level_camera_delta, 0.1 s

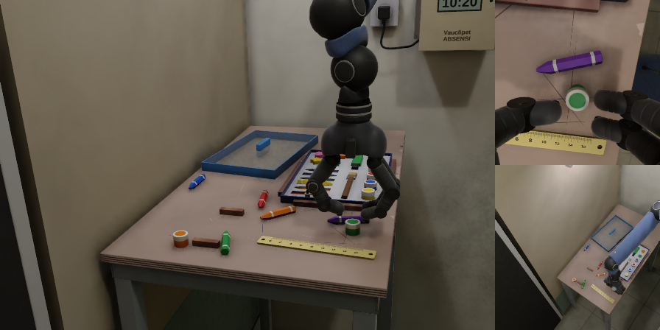R 172 397 859, 1 100 0, 96 -1 -29, 30, tips 0 -27 159, 15 25 160, -15 25 161. Base. Camera 437, -2 32 95, 100 5 0

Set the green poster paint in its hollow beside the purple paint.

R499504501500500500499t500500501i500500500m500500500 B500500500
